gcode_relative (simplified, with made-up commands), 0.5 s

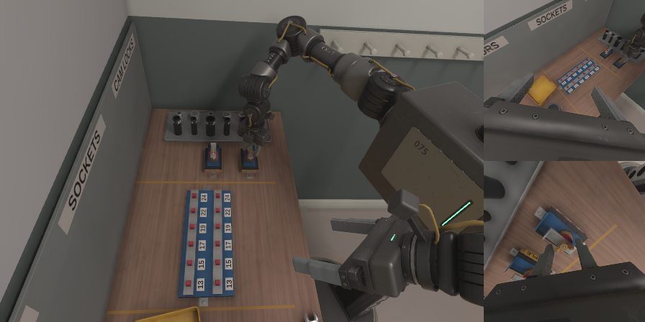R 313 -499 89, 0 0 -100, -57 82 0, 42. L 472 62 515, 47 -63 -62, -88 -40 -26, 110. Base. Camera 689 191 935, -29 -58 -76, -93 36 7

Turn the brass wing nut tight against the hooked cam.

T1 G91 G1 X-0.4 Y-0.2 Z0.8 A0.1 B0.0 C59.5 S41.6
